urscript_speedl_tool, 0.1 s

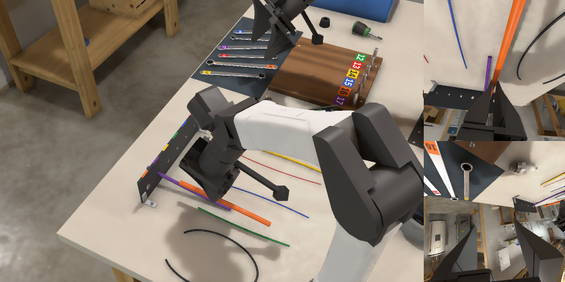R 111 651 920, -76 60 -25, 34 3 -94, 75. L -4 727 532, -36 91 19, -48 0 -88, 9. Camera 780, -1 73 68, 100 2 0

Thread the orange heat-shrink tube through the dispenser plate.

speedl(in_tool([0.000, 0.000, 0.000, 0.00, 0.00, 0.00]), a=5) # right
rq_move(0) # right
speedl(in_tool([-0.084, 0.081, 0.097, 0.06, -0.09, 0.01]), a=5) # left
rq_move(232) # left
